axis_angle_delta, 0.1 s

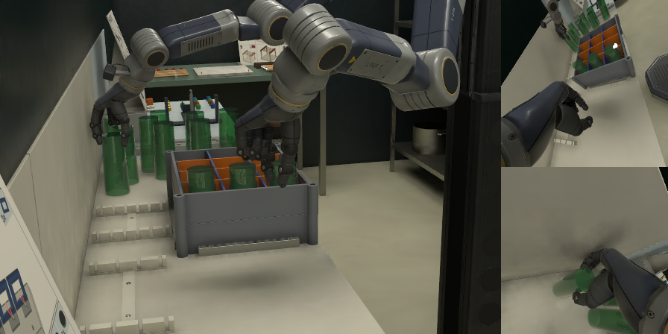R 724 -136 128, 0 0 -100, 77 -64 0, 50, tips 15 14 124, 24 79 125, 7 80 125, -10 40 66, -21 39 59. L 465 456 192, 0 0 -100, -42 91 0, 5, tips 15 -32 124, 16 -61 125, 6 -43 74, -10 -40 66, -21 -39 60. Base. Camera 653 1382 475, -15 -95 -27, -99 17 -3

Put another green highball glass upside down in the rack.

right position: 0.1 0.0 0.0; gripper: 4.1; thumb: 0.0 0.7 -0.1; index: -0.1 -0.5 0.0; middle: 0.0 -0.5 -0.1; ring: 0.0 0.0 -0.2; little: 0.0 0.0 0.0
left position: 0.0 0.0 0.0; gripper: 0.5; thumb: 0.0 0.0 0.0; index: -0.1 0.1 0.0; middle: 0.0 0.0 0.0; ring: 0.0 0.0 0.0; little: 0.0 0.0 0.0
base: 0.0 0.0 0.0
